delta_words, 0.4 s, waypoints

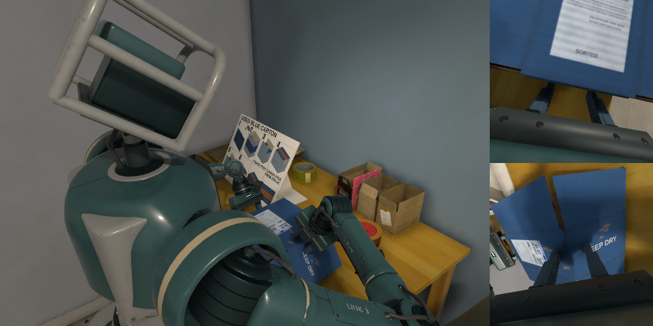R 116 641 713, -31 85 44, 50 53 -68, 43. L -13 707 882, 30 86 -41, -81 0 -59, 53. Base. Camera 756, -3 46 88, 100 7 0

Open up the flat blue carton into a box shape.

R left 11 down 12 away 17 tipnear 6 tipright 4 open 5 L left 9 up 15 away 13 tipnear 7 ccw 4 tipleft 2 close 12 B500500500
